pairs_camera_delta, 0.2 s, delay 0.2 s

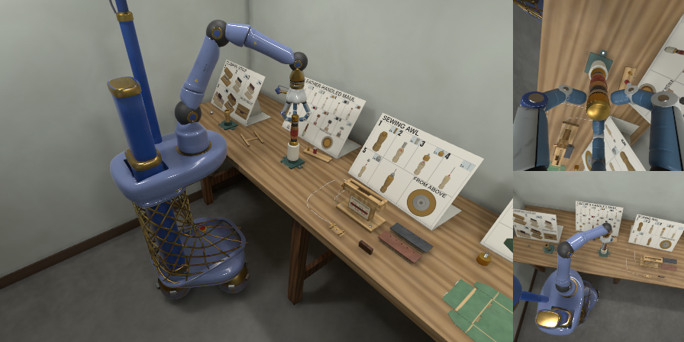R 171 -228 1347, 3 80 60, 90 -28 34, 39, tips 0 -27 133, 24 14 132, -24 14 132. Base. Camera 1659, -3 -80 -60

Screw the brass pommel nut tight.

position x=+0 y=+0 z=-1 rotation rx=-1.3 ry=-41.0 rz=-30.6 thumb thumb_x=+0 thumb_y=+0 thumb_z=+0 index index_x=-1 index_y=-1 index_z=+0 middle middle_x=+0 middle_y=+0 middle_z=-1 | base forward=+0 left=+0 turn_left=+0.0
